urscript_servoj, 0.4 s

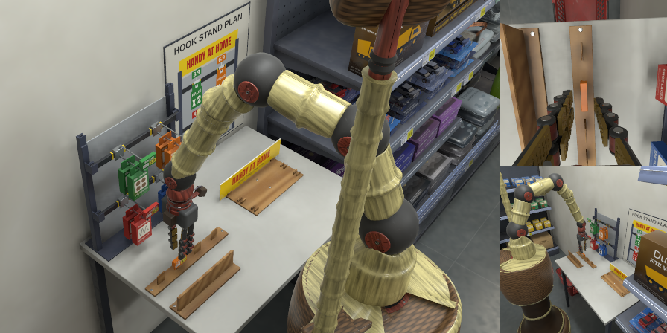R joints -28 26 43 86 0 23 -81, 510 253 97, 2 1 -100, 95 31 2, 29. Torso joints 304. Camera -554 788 1447, 61 -44 -66, -54 -84 6
servoj([-0.4837, 0.4538, 0.7548, 1.5080, 0.0008, 0.3966, -1.4054])
rq_move(198)
set_torso([0.304])

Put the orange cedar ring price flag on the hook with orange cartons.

servoj([-0.4842, 0.5191, 0.7690, 1.4678, -0.0003, 0.3592, -1.4038])
rq_move(212)
